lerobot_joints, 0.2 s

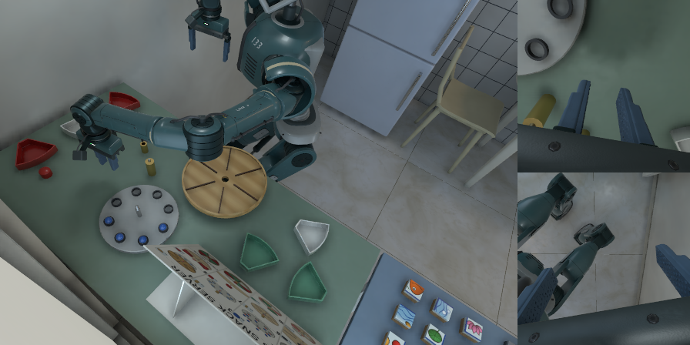R joints 136 24 -100 124 131 -76 28, 262 -38 242, 0 2 -100, 90 -44 -1, 110. L joints 102 47 -110 76 -79 81 -93, 547 324 87, 1 -1 -100, 87 -50 1, 31. Torso joints 325. Base. Camera 266 925 870, -16 -58 -79, -99 8 14
{"right_j1.pos": 136.0, "right_j2.pos": 23.8, "right_j3.pos": -99.9, "right_j4.pos": 124.3, "right_j5.pos": 130.9, "right_j6.pos": -75.5, "right_j7.pos": 28.1, "right_grip.pos": 100, "left_j1.pos": 101.6, "left_j2.pos": 46.8, "left_j3.pos": -109.9, "left_j4.pos": 76.0, "left_j5.pos": -79.3, "left_j6.pos": 80.5, "left_j7.pos": -92.9, "left_grip.pos": 28, "t1.pos": 324.8, "forward.pos": 0.0, "left.pos": 0.0, "turn_left.pos": 0.0}

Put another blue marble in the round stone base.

{"right_j1.pos": 136.0, "right_j2.pos": 23.9, "right_j3.pos": -99.8, "right_j4.pos": 124.3, "right_j5.pos": 131.0, "right_j6.pos": -75.7, "right_j7.pos": 28.1, "right_grip.pos": 100, "left_j1.pos": 102.8, "left_j2.pos": 42.2, "left_j3.pos": -109.8, "left_j4.pos": 82.1, "left_j5.pos": -78.7, "left_j6.pos": 79.8, "left_j7.pos": -82.7, "left_grip.pos": 28, "t1.pos": 323.7, "forward.pos": 0.0, "left.pos": -0.1, "turn_left.pos": 0.0}
